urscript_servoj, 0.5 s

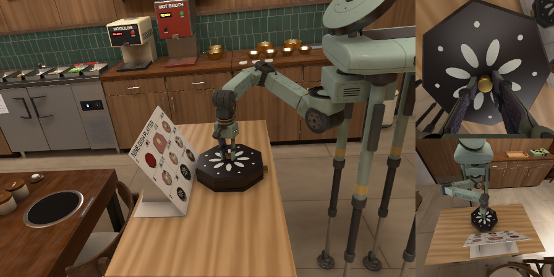R joints 55 108 -79 122 -69 90 8, 611 61 86, -1 -1 -100, 87 -49 0, 28. Torso joints 589. Base. Camera 527 1132 731, 13 -88 -46, -99 -10 -10
servoj([0.9592, 1.8799, -1.3813, 2.1281, -1.2093, 1.5744, 0.1342])
rq_move(195)
set_torso([0.589])
set_base([0.000, 0.000, 0.0000])

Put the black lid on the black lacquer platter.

servoj([0.9589, 1.8749, -1.3904, 2.1355, -1.2192, 1.5663, 0.1386])
rq_move(128)
